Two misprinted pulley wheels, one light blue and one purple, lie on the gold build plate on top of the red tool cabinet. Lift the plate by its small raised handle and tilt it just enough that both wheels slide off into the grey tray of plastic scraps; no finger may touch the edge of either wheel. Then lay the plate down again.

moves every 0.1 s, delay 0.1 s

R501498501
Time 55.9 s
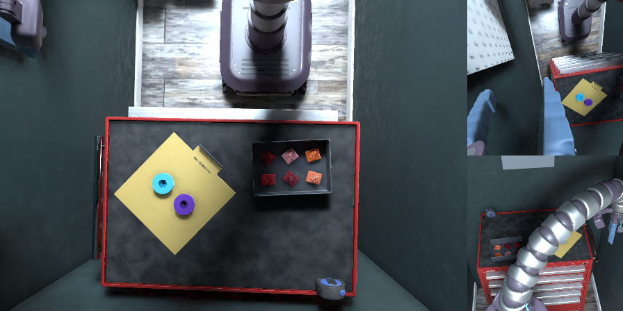C587 R390684302500600500600500498116e435584333

R508500497501499501500
R519503492503497502489
R530506486505494502500
R538509481507492503476
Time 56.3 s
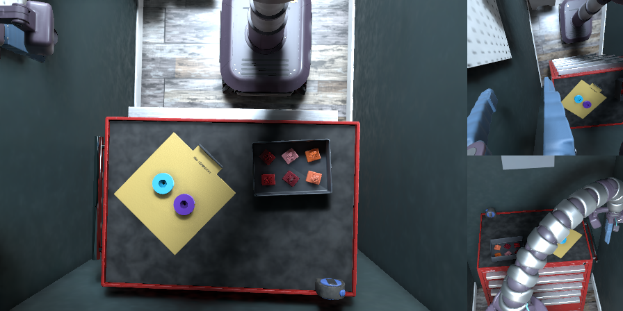C587 R397686298497600504600502503105e440583328

R542514479508492503500
R541516478508492503476
R540518478508491503500
R541520479508491503472
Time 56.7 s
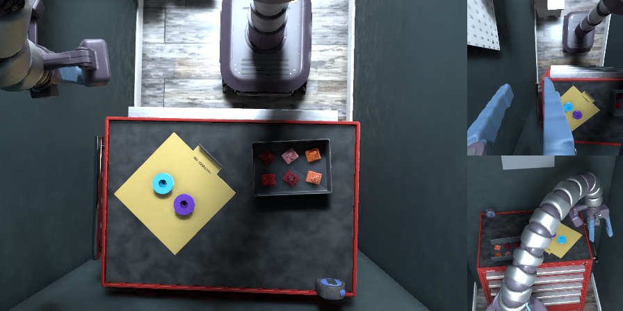C587 R412692289492598515599506514072e451584316

R541521480508491503500
R539521481508492503475
R538522481508492503500
R539525481508491503484
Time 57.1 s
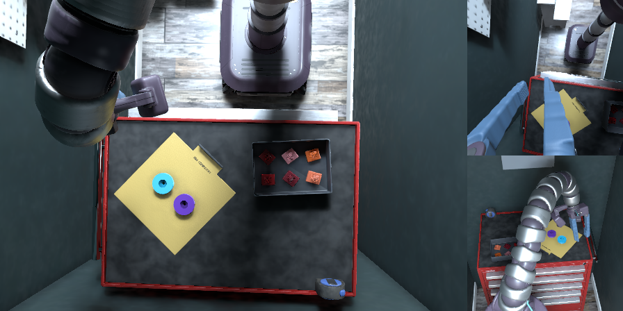C587 R431704277483594528595509530036e470595295

R537525481508491503500
R537526481508491503500
R536529481508490503500
R534529483508490503500
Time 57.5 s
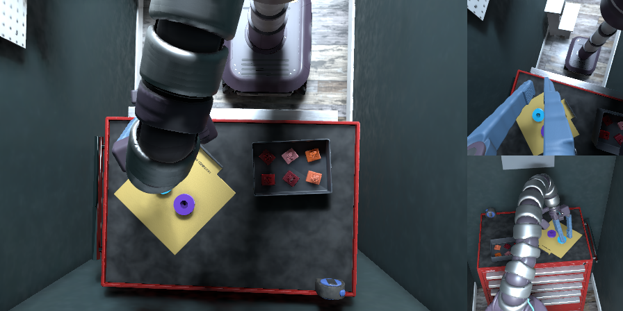C587 R445714269475589537590508542026e482606284

R533531482508490503500
R532532483508490504497
R531534483508490504497
R529535485509490504500e531557477
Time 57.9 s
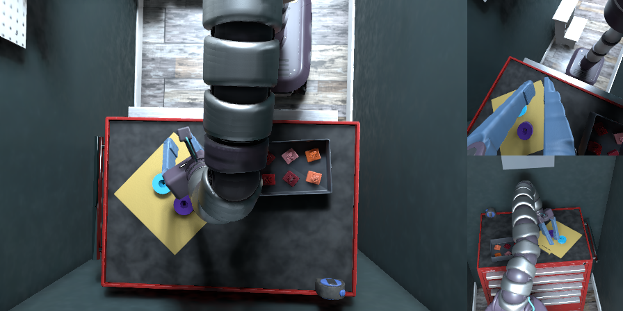C587 R461731260462581545581506558023e498632270

R524534488509490503500e532555479
R519531490507491503500
R511525494505492503500
R507519497504494503500
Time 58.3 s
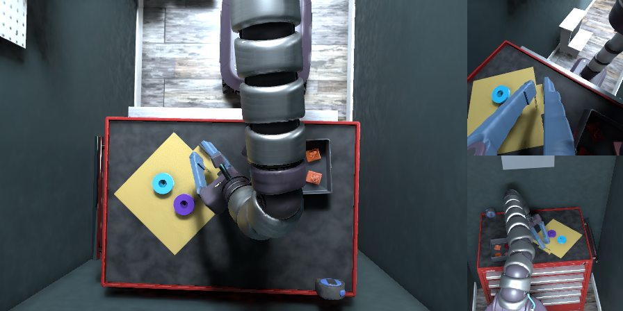C587 R470745254453573550573500568023e509656263

R502511499502496502500
Re514501495
Re511493495
hold
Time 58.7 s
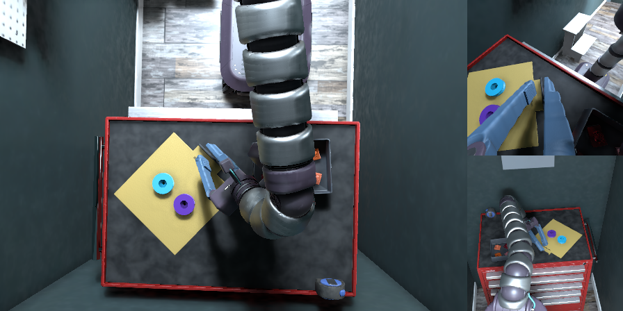C587 R470748254450571550571500571023e512662263

hold
R500500501
hold
R500497501
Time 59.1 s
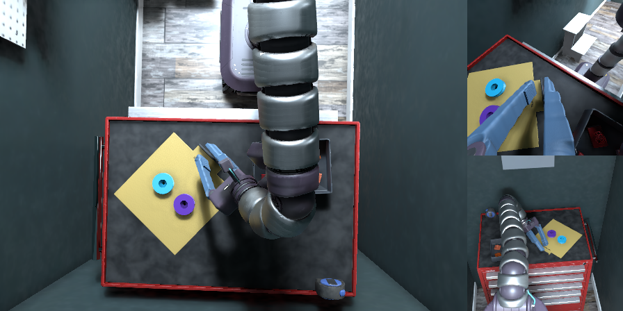C587 R470748254450571550570500571023e514659262

hold
hold
R499498502
R499497502
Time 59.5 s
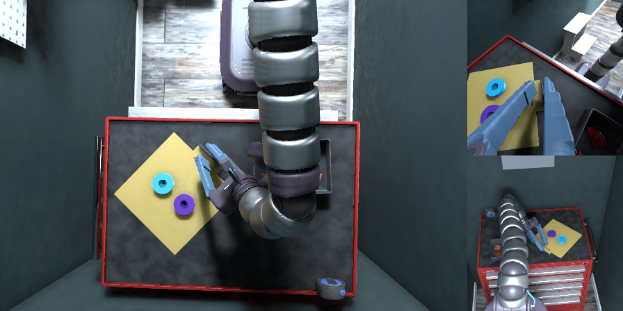C587 R470748254450571550570500571023e514658262

hold
hold
hold
R499504501
R499509502
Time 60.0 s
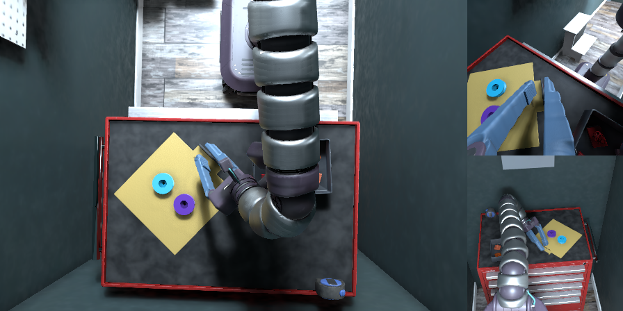C587 R470748254450571550571500571023e514659262

R499511502e505515498
R499509500500500500497e507515498
R500508499e505515499
R498506498e501513500
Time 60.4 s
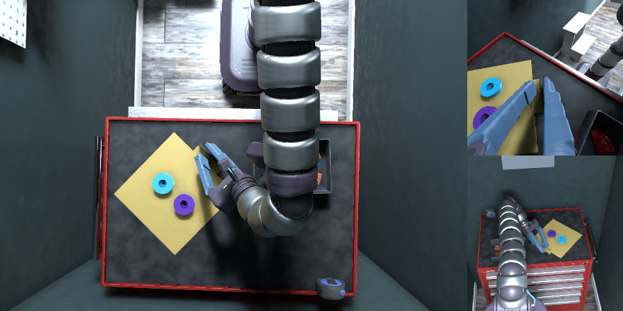C587 R470753254451571551571499570020e515664261

R498505499e498510501
R499505501
R500503502
hold
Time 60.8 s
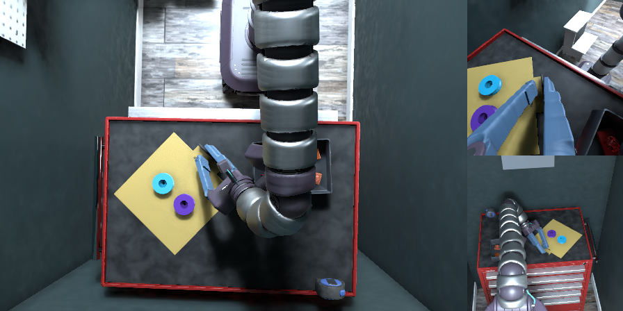C587 R469755253450571550571500571020e515668261

R501502502500500500480
hold
hold
hold
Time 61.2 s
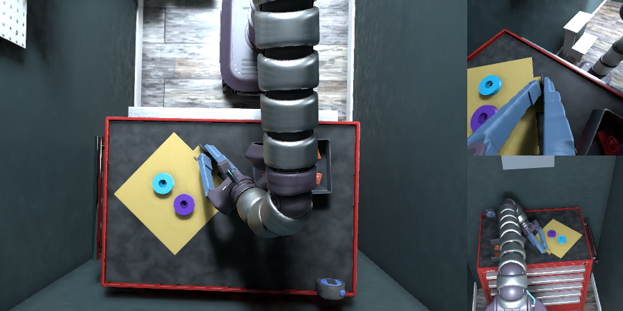C587 R469755253450570550571500571005e515668261

hold
hold
hold
R501501502
R500500503499499500500
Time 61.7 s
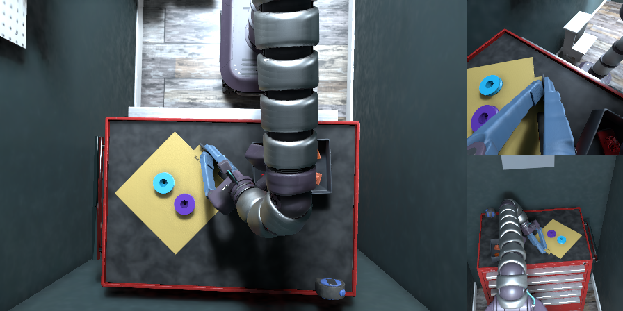C587 R469755253450570551571500571005e515668261

R498498504499497500500
R494497507500495500500
R490495509500493500500
R486495511499490500500
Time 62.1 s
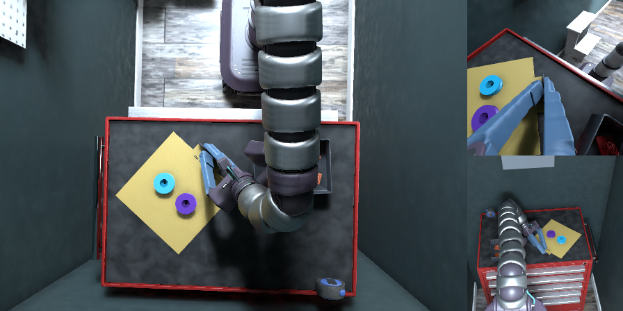C587 R468755255447570548567500574005e515663262

R483496512500488500500
R480496511500487500500
R476496510500485500500
R475496510500483500500
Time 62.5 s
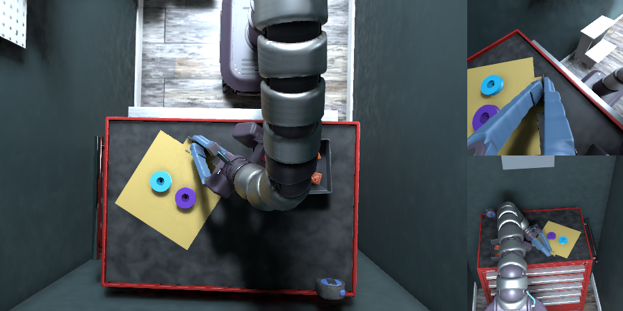C587 R460755260439570537552500586005e515653266

R473496508500483500500
R472497506500483499500
R473497503500485499500
R474497502500485500500
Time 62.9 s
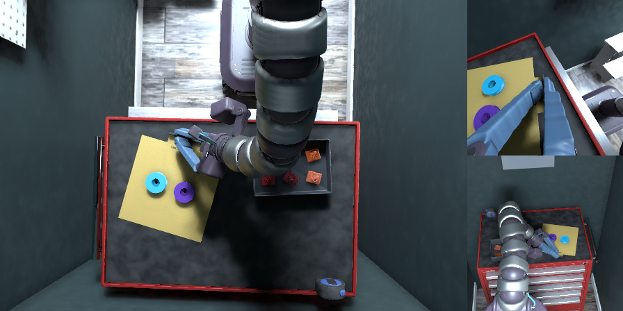C587 R447754264431570516523500597005e510645274

R476497501500486500500
R479497498500487500500
R481498499500489500500
R485498498500492500500
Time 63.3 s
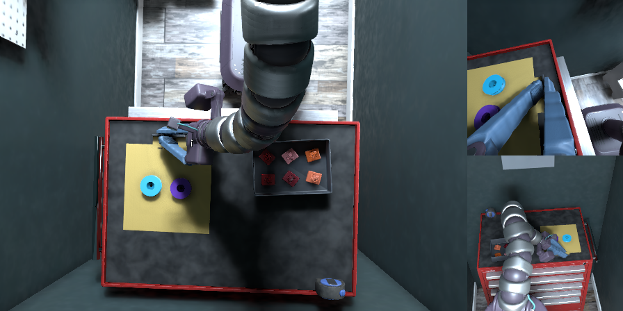C587 R437754264429570502503500600005e507644278

R491499499499495500500
R496500500499497500500
hold
R500499501500500500510
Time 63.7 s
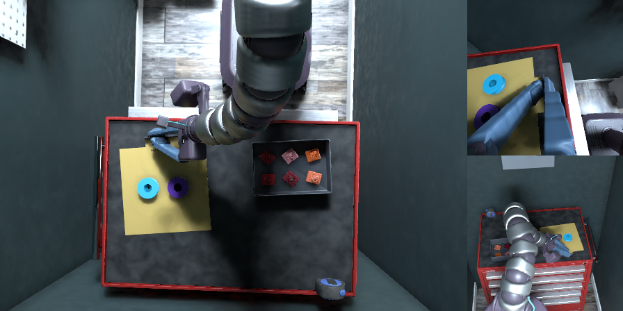C587 R432755263429570496494500600005e505644281

hold
hold
hold
hold
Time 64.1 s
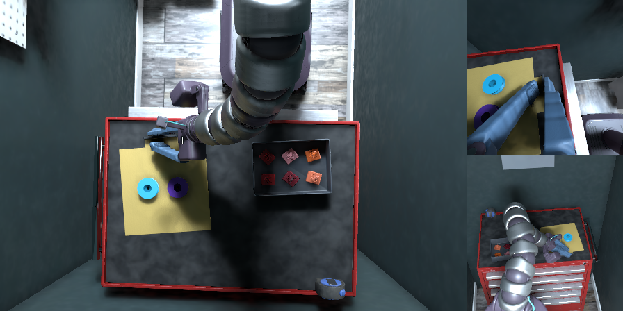C587 R432755263429570496494500600016e504645281

hold
hold
R501498502
R502499502
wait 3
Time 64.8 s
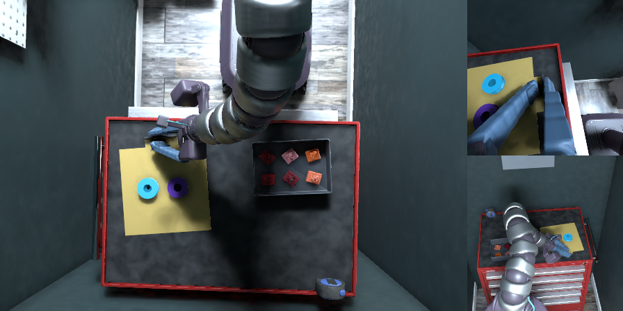C587 R433755263429570496494500600016e505645281

R501497503499499504500
R500497505499499510500
R499497504499500514500
R500497501498500517500
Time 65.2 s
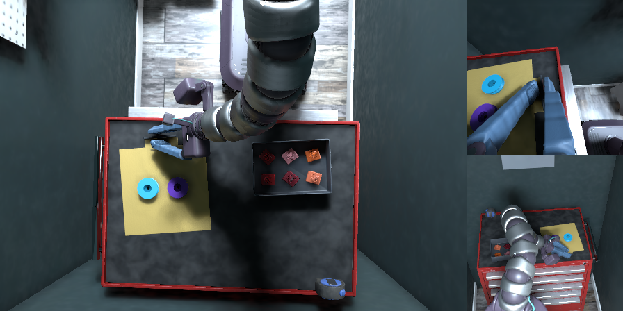C587 R432755264421561495493499600016e511651282

R499497500498500519500
R500498500498499518500
R500499500498499516500
R500500500498499513500
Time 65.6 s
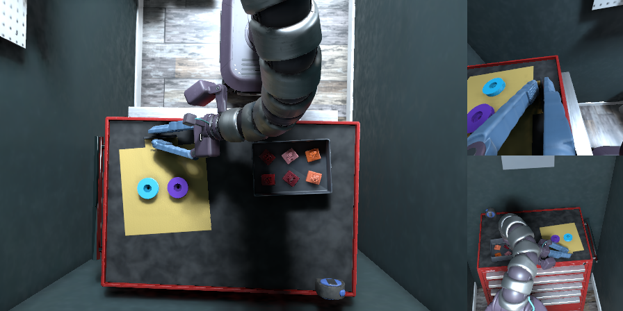C587 R432754264408539494494500600016e516667282

R500501500499499508500
R499502501
hold
R498503501500500499484
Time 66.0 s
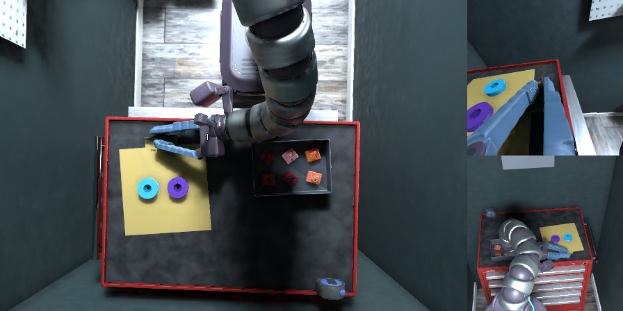C587 R432754264405532493493500600016e516673282

hold
hold
hold
hold
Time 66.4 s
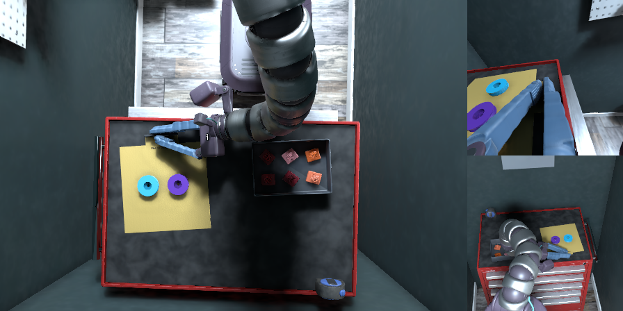C587 R432754264405532493493500600005e516673282

hold
R498502501
R498500501
R498498501
R499494501499500499500
R500489501
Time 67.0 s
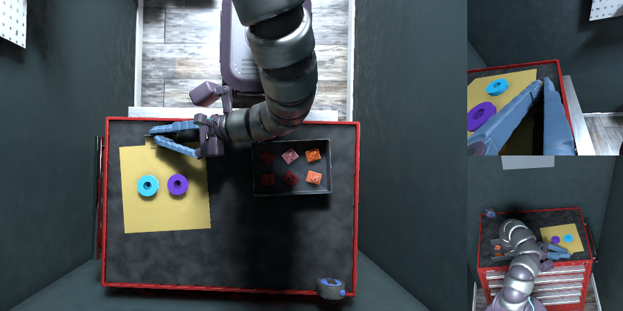C587 R432754264406532493493500600005e516672283

R500485501
R500485501
R501486501
R501488500
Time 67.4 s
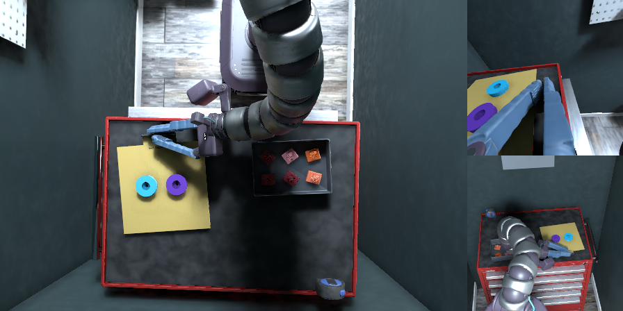C587 R432749264406533493492499600005e518666283

R501490500
R500493501
R500495501
hold
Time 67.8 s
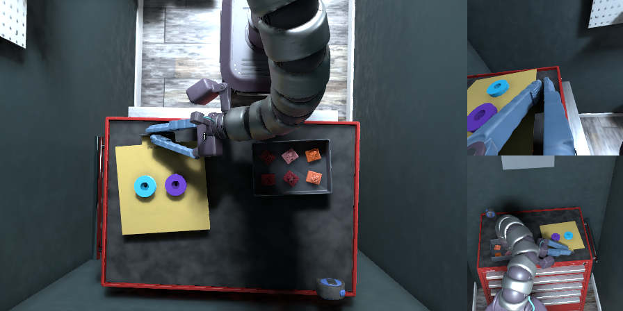C587 R432746264406533493493499600005e519664283

R501497500498500500500
hold
R501497501
R504496502498500500500
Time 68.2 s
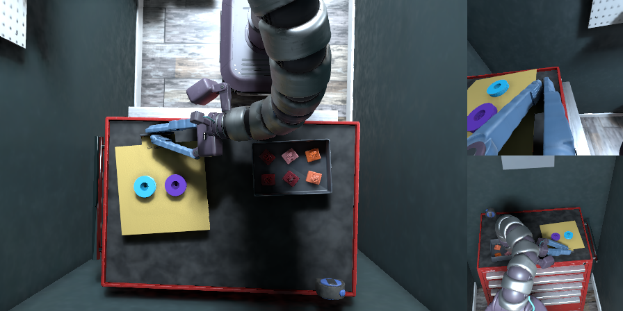C587 R432746264406533493493500600005e519664283

R510493503497500501500
R518490505
R524488507497501501500
R530486509496501502500
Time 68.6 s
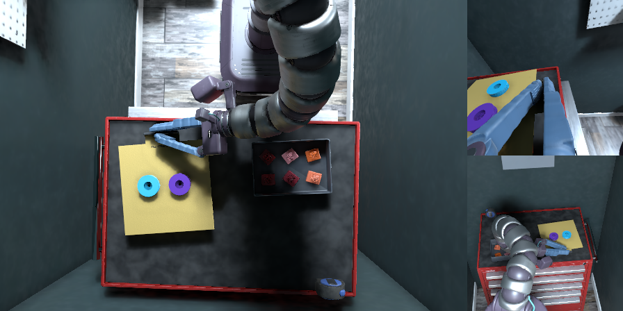C587 R438743265406532492492502600005e528662285

R535486511497501503500
R538487511497501504500
R540489511497501504500
R538492511497501504500
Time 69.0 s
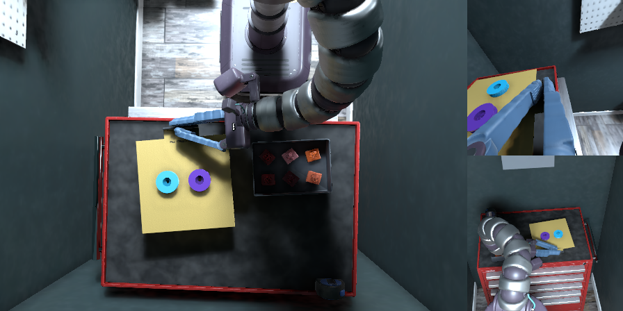C587 R453738268404528491492506600005e545661290

R536495510498501505500
R533498510499500505500
R527498509499500505500
R519496506498500505500
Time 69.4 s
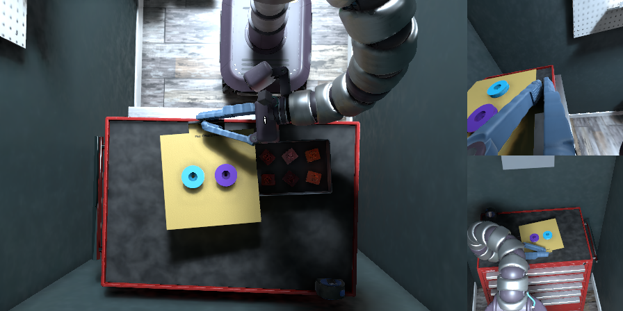C587 R467736271403522491492507599005e555663293

R513493503498501506500
R507491503499501507500
R503490503499500508500
R503489502498499509500
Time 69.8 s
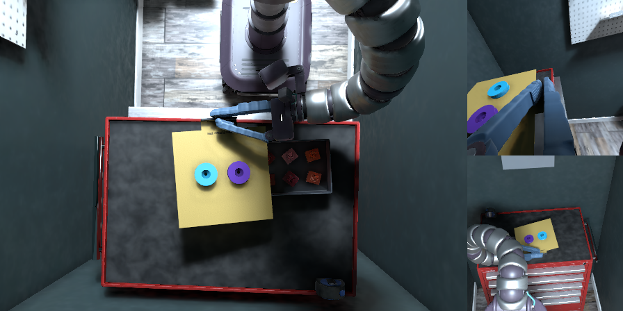C587 R474734273401513491492507599005e559668294

R504488501498500510500e502517496
R502490500498500508500e502514495
R501494501499500505500
hold
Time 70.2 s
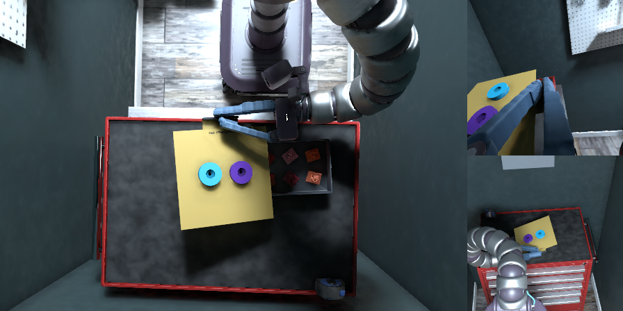C587 R476730273400499491491507599006e560675293

hold
hold
hold
hold
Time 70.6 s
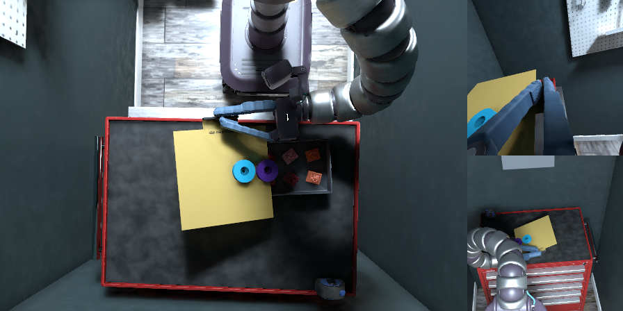C587 R476729273400498491491506599006e560675293

hold
hold
hold
hold
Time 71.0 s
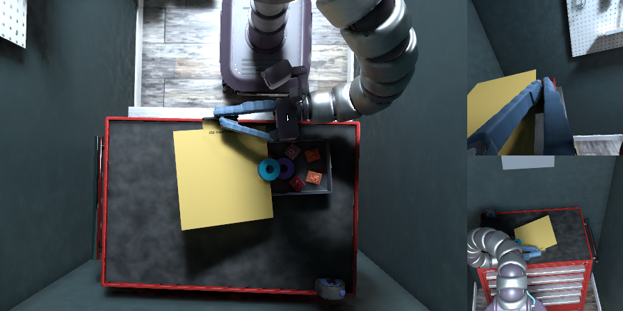C587 R476729273400498491491506599006e560675293

R498498501
hold
hold
hold
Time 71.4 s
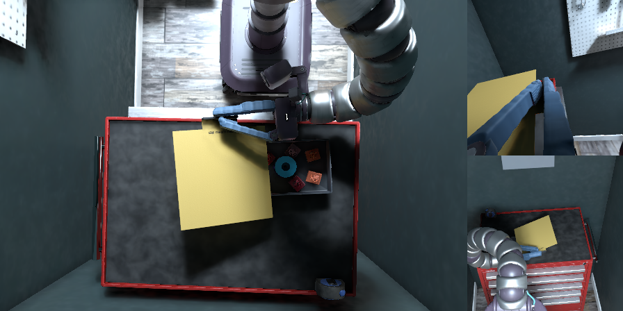C587 R475729273400498491491506599006e559675293

hold
R493497500499500499500
R486496498499500498500
R477495496499500496500
R471498493499500494500
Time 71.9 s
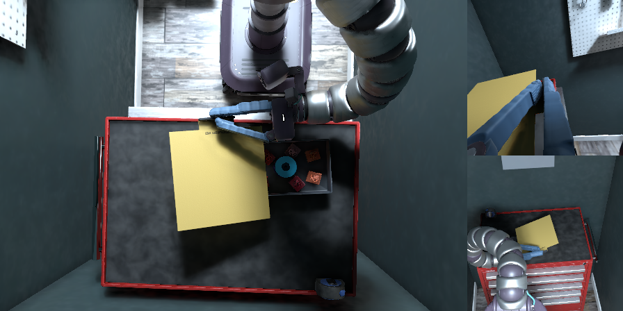C587 R471728272400500491491506599006e556672291

R465501491500500492500
R461504490500500491500
R460509491499500491500
R461515491499500491500
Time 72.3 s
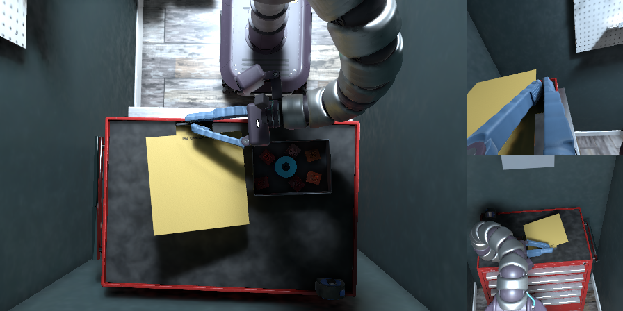C587 R455730268401510492492506600005e544666286

R462521491500500490500
R466524491500500490500
R471526492500499491500
R477527494499499491500
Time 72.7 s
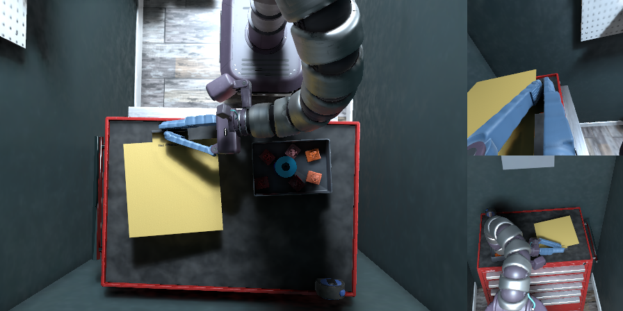C587 R441738265403521493494505600005e531666282

R484524496499499492500
R490521497499499493500
R496517499
R500512500
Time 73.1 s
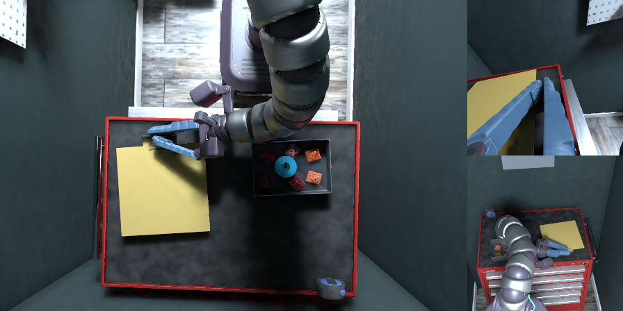C587 R432750263406532493494505600005e518670280

R501507500
R500504501
R500502501
R501501501
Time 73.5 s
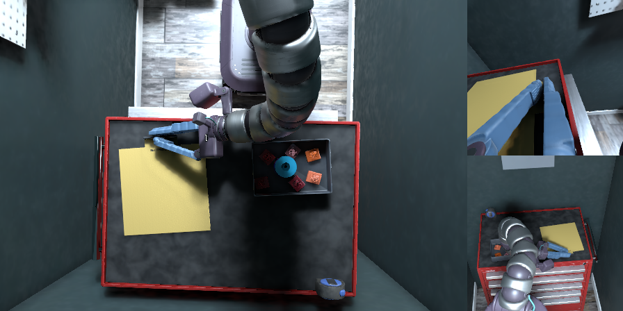C587 R432754263406533492494505600005e517672280

R501501501
hold
hold
R501501501500500499514
